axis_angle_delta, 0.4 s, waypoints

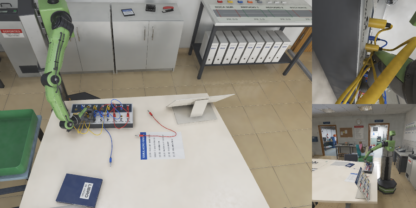R 138 -531 67, 88 -15 -45, 22 97 9, 14, tips 18 27 106, 17 67 108, 6 44 71, -10 40 65. Base. Camera 101 -1501 1358, 29 57 -77, 93 -36 8

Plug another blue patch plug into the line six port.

position: -0.3 0.2 3.3; rotation: 0.37 -0.38 0.85 6.8; gripper: 1.4; thumb: 0.0 0.1 0.0; index: 0.0 0.2 0.0; middle: 0.0 0.0 0.4; ring: 0.0 0.0 0.0
base: 0.0 0.0 0.0
